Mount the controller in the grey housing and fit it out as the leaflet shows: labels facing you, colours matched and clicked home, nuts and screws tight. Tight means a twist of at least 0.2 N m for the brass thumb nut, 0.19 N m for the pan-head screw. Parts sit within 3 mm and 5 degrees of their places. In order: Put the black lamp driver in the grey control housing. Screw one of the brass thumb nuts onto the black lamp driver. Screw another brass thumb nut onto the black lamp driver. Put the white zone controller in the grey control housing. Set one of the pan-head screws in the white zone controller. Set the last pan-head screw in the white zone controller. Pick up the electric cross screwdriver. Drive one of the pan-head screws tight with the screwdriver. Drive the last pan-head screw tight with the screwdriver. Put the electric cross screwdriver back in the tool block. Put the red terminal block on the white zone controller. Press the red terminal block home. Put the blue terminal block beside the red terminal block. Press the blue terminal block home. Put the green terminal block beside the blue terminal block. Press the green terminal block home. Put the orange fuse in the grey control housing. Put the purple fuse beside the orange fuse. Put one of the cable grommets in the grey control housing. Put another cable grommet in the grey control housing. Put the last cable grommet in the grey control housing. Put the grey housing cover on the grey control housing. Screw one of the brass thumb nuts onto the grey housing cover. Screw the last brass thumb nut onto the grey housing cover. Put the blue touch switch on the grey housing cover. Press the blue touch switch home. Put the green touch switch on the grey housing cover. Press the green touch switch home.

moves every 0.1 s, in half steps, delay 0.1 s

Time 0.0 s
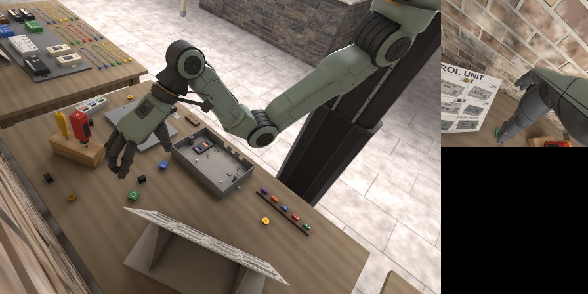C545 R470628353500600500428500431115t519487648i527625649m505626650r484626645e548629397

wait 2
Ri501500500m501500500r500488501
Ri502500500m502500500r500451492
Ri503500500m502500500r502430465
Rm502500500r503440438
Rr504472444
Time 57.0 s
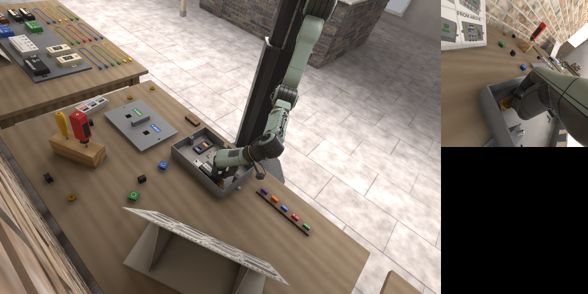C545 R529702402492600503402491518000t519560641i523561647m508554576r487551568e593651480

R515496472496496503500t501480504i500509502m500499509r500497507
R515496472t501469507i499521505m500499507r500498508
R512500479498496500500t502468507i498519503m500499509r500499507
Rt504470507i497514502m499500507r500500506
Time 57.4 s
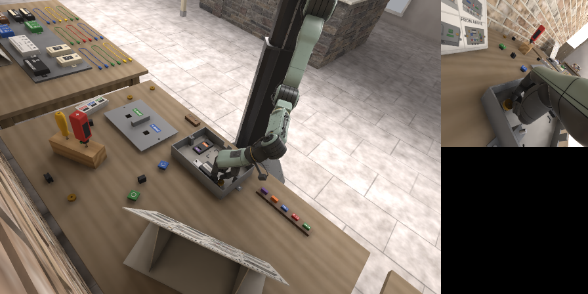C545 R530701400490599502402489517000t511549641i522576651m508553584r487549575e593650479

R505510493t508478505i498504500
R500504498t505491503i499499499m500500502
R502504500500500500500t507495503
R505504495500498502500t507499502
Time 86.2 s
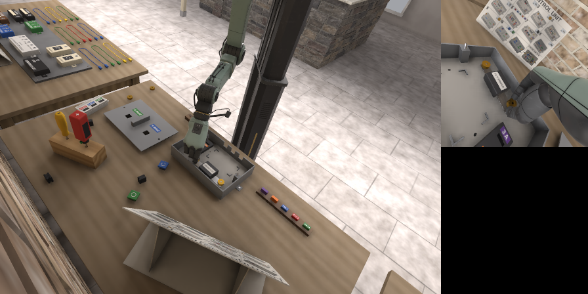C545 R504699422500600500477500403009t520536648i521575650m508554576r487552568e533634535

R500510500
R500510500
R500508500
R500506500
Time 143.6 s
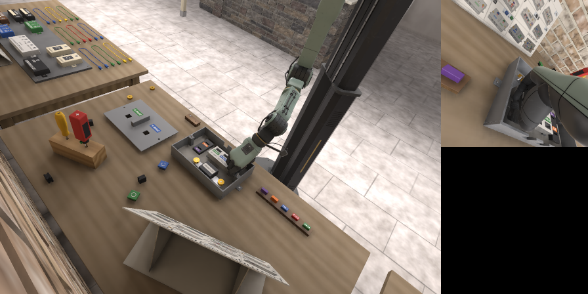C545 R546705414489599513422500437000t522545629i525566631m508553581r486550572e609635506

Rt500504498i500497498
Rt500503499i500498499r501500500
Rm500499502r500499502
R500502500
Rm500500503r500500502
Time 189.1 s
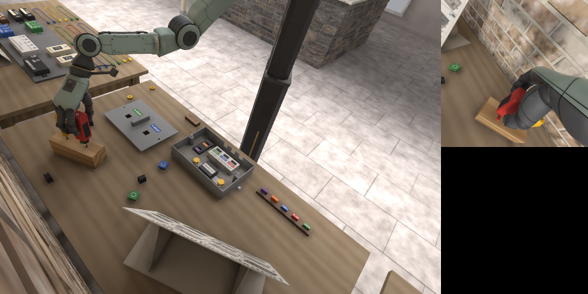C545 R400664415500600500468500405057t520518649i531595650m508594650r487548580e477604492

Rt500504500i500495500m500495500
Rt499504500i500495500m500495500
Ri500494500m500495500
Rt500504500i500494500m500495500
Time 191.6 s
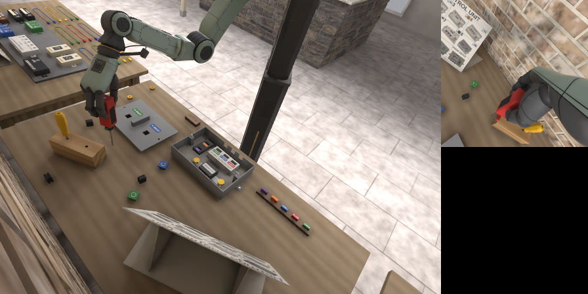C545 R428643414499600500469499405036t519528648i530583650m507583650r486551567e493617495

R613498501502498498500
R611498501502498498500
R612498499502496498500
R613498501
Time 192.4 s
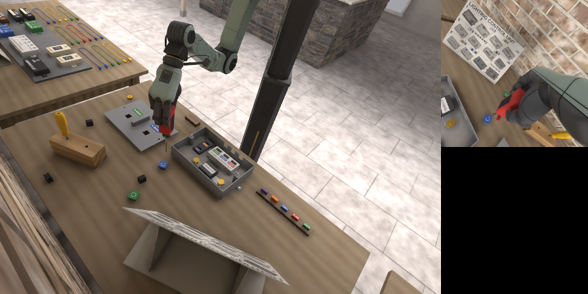C545 R478643414500600500472500404036t519528648i530583650m507583650r486551567e520630505

R610498499
R611498501500498500500
R611498501500496500500
R611498501
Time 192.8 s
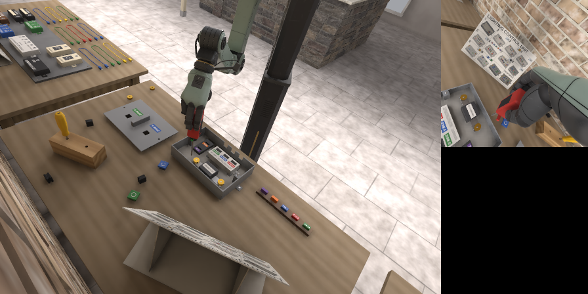C545 R502643414499600501473500404036t519528648i530583650m507583650r486551567e530633510

R611498501502498498500
R609500502502496498500
R608504500
R606512500500498498500
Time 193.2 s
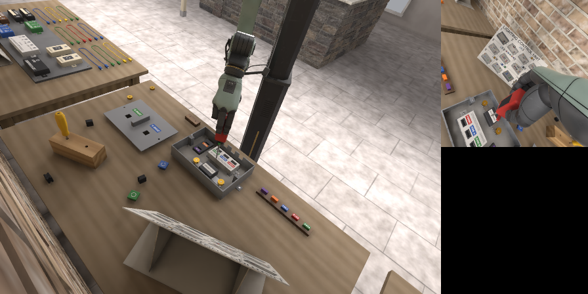C545 R527643414499600501475501403036t519528648i530583650m507583650r486551567e537634514

R597532502500498498500
R582550501
R551556499500498498500
R520554500
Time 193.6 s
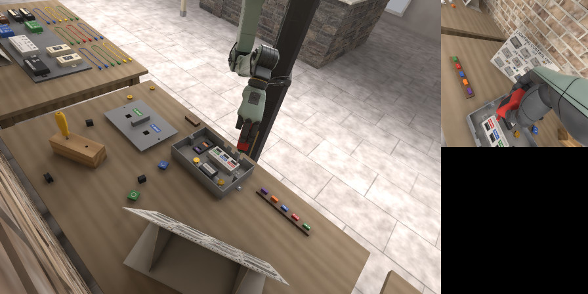C545 R547652413499600501476501403036t519528648i530583650m507583650r486551567e541635518

R502534502
hold
hold
hold
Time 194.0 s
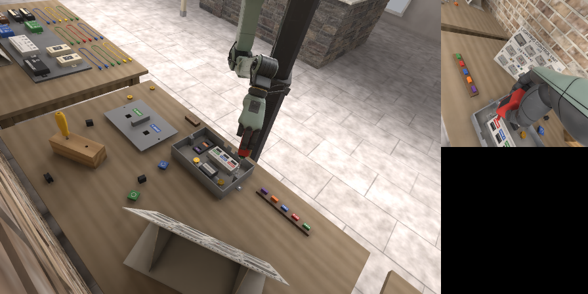C545 R548658414500600501477501403036t519528648i530583650m507583650r486551567e541635522

R500498500
hold
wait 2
R500500500
R498506498
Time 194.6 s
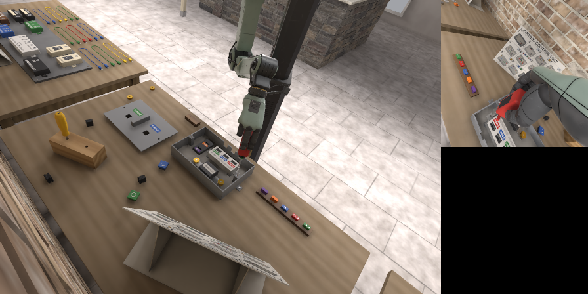C545 R548658413500600501477501403036t519528648i530583650m507583650r486551567e541636522

R498508498
R498508500
R500508500
R500508500
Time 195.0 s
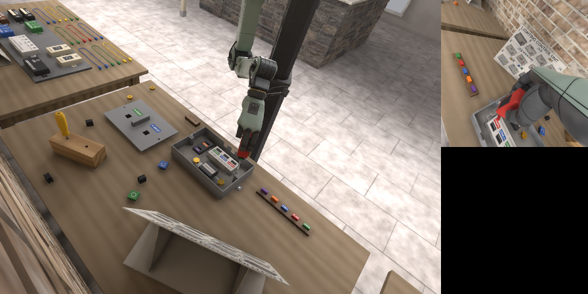C545 R547660413500600501477501403036t519528648i530583650m507583650r486551567e541636522

R500498500
hold
hold
hold
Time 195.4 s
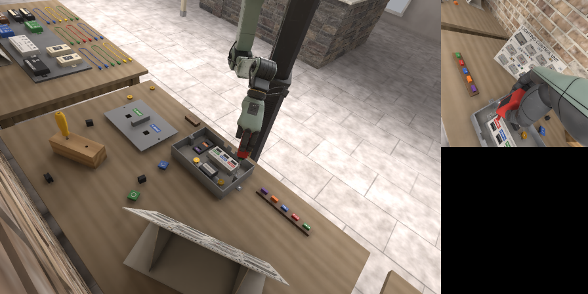C545 R548660413500600501477501403036t518528648i530583650m507583650r486551567e541636522

R500498502
hold
hold
R500502500
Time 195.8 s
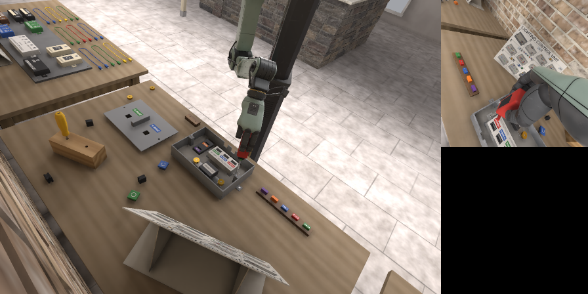C545 R548660413500600501477501403036t518528648i530583650m507583650r486551567e541636522

R500508500
R500512502
R500514502
hold
R498516500
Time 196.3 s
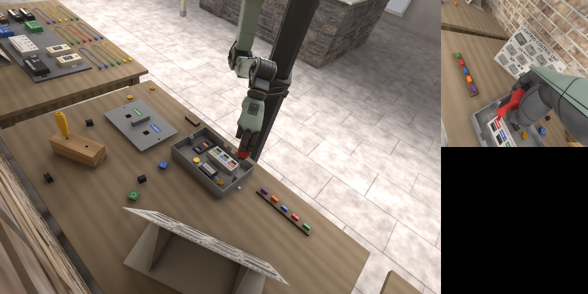C545 R548661413500600500477500403036t518528648i530583650m507583650r486551567e541636522

hold
R498518502
hold
R500516502
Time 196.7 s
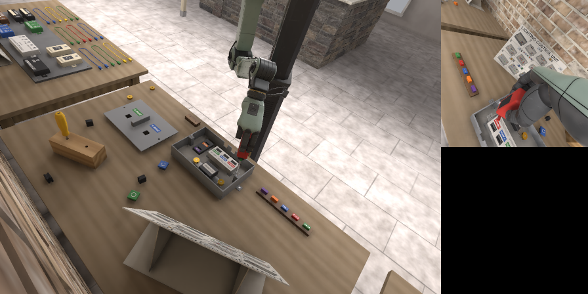C545 R548661413500600500477500403035t518529648i530583650m507583650r486551567e541636522

hold
hold
hold
R498516502
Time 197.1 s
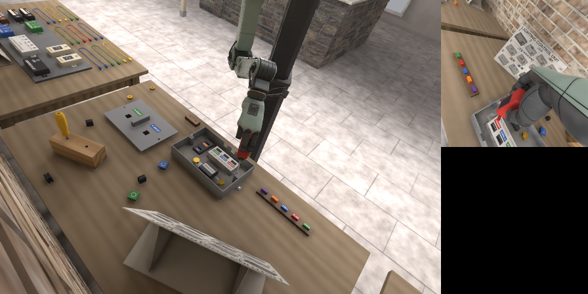C545 R548661413500600500477500403035t518528648i530583650m507583650r486551567e541636522

hold
hold
R498516500
hold
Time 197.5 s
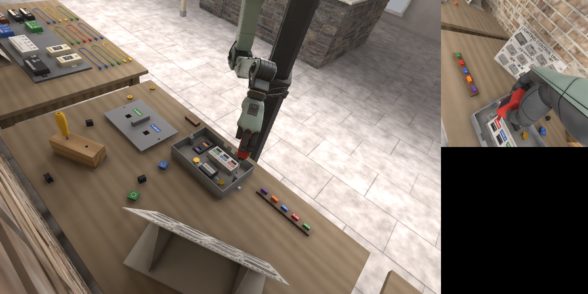C545 R548661413500600500477500403035t518528648i530583650m507583650r486551567e541636523

R498516502
R500516502m500483494
hold
hold
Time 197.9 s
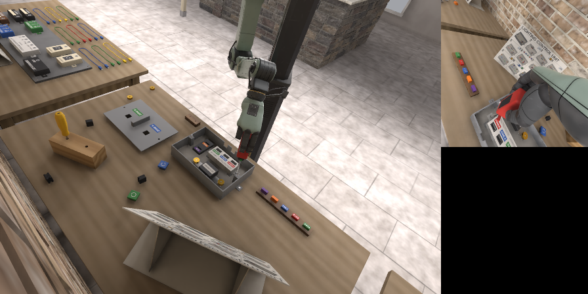C545 R548661413500600500477500403035t518528648i530583650m508583650r486551567e541636523

R498516502
R498516502
hold
hold
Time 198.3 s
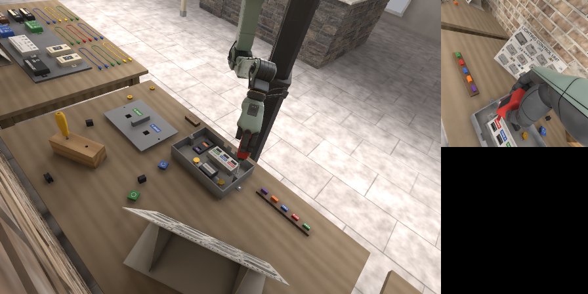C545 R548662413500600500477500403035t518528648i530583650m508583650r486551567e541636523

R498518500
hold
R500516502
hold
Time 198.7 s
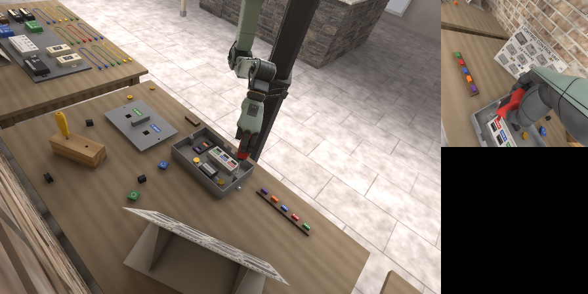C545 R548662413500600500477501403035t517528648i530582650m508583650r486551567e541636523

R498516502t510532490i499486496m499482493
Rt516533491i499488497
R495516503t521533491i498491498m497481493
hold
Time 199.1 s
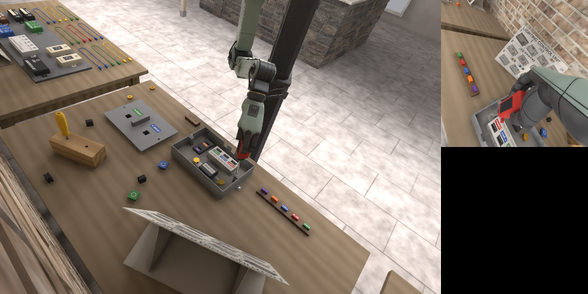C545 R548662413500600500479500402034t507528647i531577649m510585649r486552567e541636523

R496518503t522534490
Rt523534490i498490497
hold
Rt525534490
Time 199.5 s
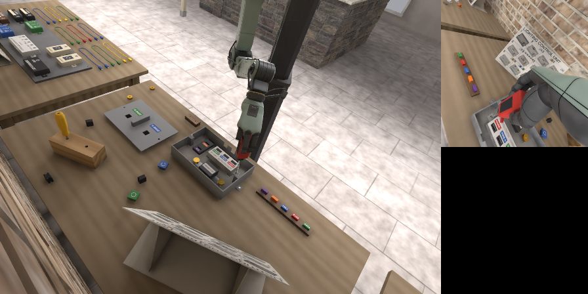C545 R548662413500600500480500402034t508528647i531578649m510585649r486552567e541636523

hold
Rt527535490m497480493
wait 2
R498508502
R498500502
R498494502
R498488502
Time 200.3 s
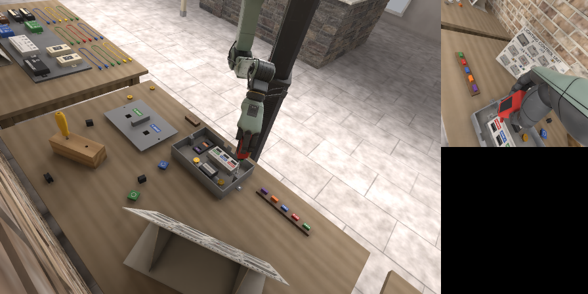C545 R548662413500600501480501402035t509528647i531578649m510585650r486551567e541636523

R498488502500504500500
R498488502500498500500t526535489i497488496m497479492
R498486502500492502500
R498486500500488502500
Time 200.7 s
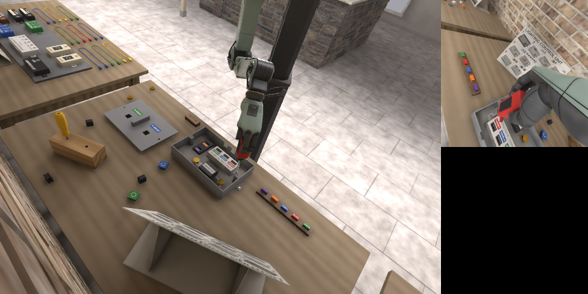C545 R548662413501600501484501401035t510528648i531579650m510585650r486551567e541636523

R500486500500486500500
R500486502500486500500
R500486502500484500500t508533490i499486496m499483494
R500486502500482500500
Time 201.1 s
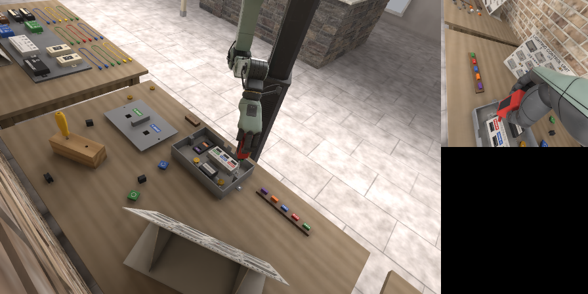C545 R547662413500600501499501400036t516527649i530581650m508584650r486551567e540636523

R500486502500484500500
R500490502500482502500
R500502502500480502500
R500504500500480500500
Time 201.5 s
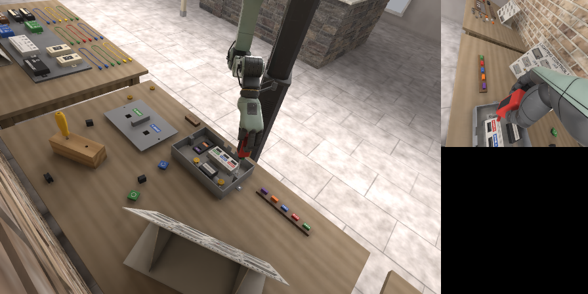C545 R547659413500600501514501401036t518527649i531581650m509583650r486551567e539635521

R498502500
R498498502502498500500
hold
R500498502500500500500
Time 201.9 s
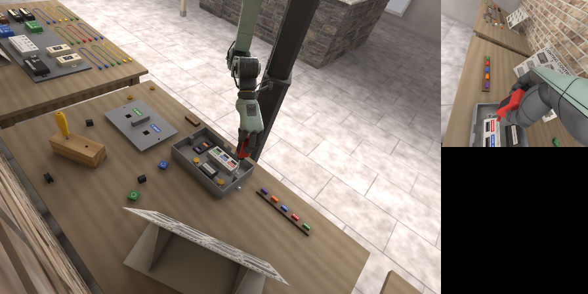C545 R547660413500600501523501403036t518527649i531581650m509583650r486551567e539635520

R498494502
R491468508500504500500
R481442518500510500500
R459444539500520500500
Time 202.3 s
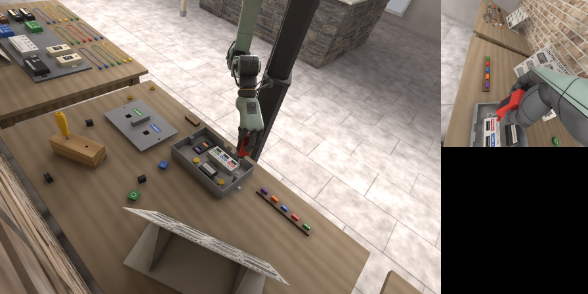C545 R546657414500600501522501403036t518527649i531581650m509583650r486551567e539635520

R437460560500530502500
R425480571502536502500
R423496573502536502500
R427516569500534502500
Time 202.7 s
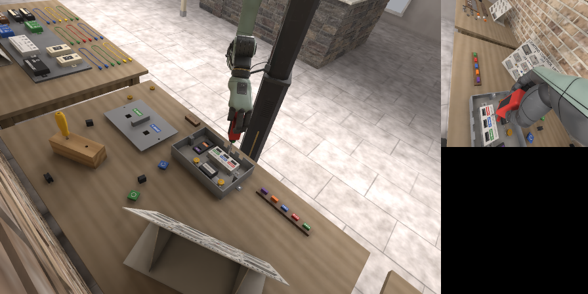C545 R534648426500600501502501400036t518527649i531581650m509583650r486551567e539636528

R435530561500532502500
R456542542502524502500
R476544521502512502500
R489530508
